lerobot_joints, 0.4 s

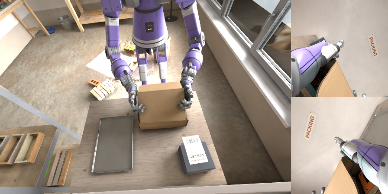R joints 23 18 -24 93 21 3 99, 548 -52 168, 48 86 18, 88 -47 -11, 0, tips 65 96 80, 23 80 105, 5 84 111, -13 78 106. L joints 23 24 -26 94 37 6 88, 547 82 170, 48 -86 18, -87 -47 11, 0, tips 64 -96 79, 23 -81 105, 5 -84 111, -12 -77 106. Torso joints 497. Base. Camera 896 -21 690, -58 -6 -81, 5 99 -10
{"right_j1.pos": 22.6, "right_j2.pos": 17.5, "right_j3.pos": -24.1, "right_j4.pos": 93.0, "right_j5.pos": 20.6, "right_j6.pos": 3.2, "right_j7.pos": 99.3, "right_grip.pos": 0, "right_thumb_x.pos": 64.6, "right_thumb_y.pos": 95.6, "right_thumb_z.pos": 80.0, "right_index_x.pos": 23.2, "right_index_y.pos": 80.2, "right_index_z.pos": 104.8, "right_middle_x.pos": 4.6, "right_middle_y.pos": 84.2, "right_middle_z.pos": 111.4, "right_ring_x.pos": -12.7, "right_ring_y.pos": 78.0, "right_ring_z.pos": 106.1, "left_j1.pos": 23.2, "left_j2.pos": 23.7, "left_j3.pos": -25.7, "left_j4.pos": 93.5, "left_j5.pos": 37.4, "left_j6.pos": 5.7, "left_j7.pos": 88.1, "left_grip.pos": 0, "left_thumb_x.pos": 64.1, "left_thumb_y.pos": -95.6, "left_thumb_z.pos": 79.3, "left_index_x.pos": 23.1, "left_index_y.pos": -80.7, "left_index_z.pos": 104.7, "left_middle_x.pos": 4.5, "left_middle_y.pos": -84.0, "left_middle_z.pos": 110.8, "left_ring_x.pos": -12.5, "left_ring_y.pos": -77.0, "left_ring_z.pos": 105.8, "t1.pos": 496.9, "forward.pos": 0.0, "left.pos": 0.0, "turn_left.pos": 0.0}

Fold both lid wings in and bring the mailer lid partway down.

{"right_j1.pos": 23.5, "right_j2.pos": 20.4, "right_j3.pos": -25.8, "right_j4.pos": 94.0, "right_j5.pos": 21.9, "right_j6.pos": 1.6, "right_j7.pos": 100.9, "right_grip.pos": 0, "right_thumb_x.pos": 64.9, "right_thumb_y.pos": 96.0, "right_thumb_z.pos": 79.3, "right_index_x.pos": 23.2, "right_index_y.pos": 80.7, "right_index_z.pos": 105.4, "right_middle_x.pos": 4.7, "right_middle_y.pos": 84.0, "right_middle_z.pos": 111.3, "right_ring_x.pos": -13.2, "right_ring_y.pos": 77.2, "right_ring_z.pos": 105.8, "left_j1.pos": 23.8, "left_j2.pos": 26.1, "left_j3.pos": -26.9, "left_j4.pos": 94.5, "left_j5.pos": 38.6, "left_j6.pos": 3.6, "left_j7.pos": 89.6, "left_grip.pos": 0, "left_thumb_x.pos": 64.8, "left_thumb_y.pos": -95.6, "left_thumb_z.pos": 79.5, "left_index_x.pos": 23.1, "left_index_y.pos": -80.8, "left_index_z.pos": 104.6, "left_middle_x.pos": 4.5, "left_middle_y.pos": -83.8, "left_middle_z.pos": 110.9, "left_ring_x.pos": -14.3, "left_ring_y.pos": -77.2, "left_ring_z.pos": 105.8, "t1.pos": 496.7, "forward.pos": -0.1, "left.pos": 0.0, "turn_left.pos": 0.0}
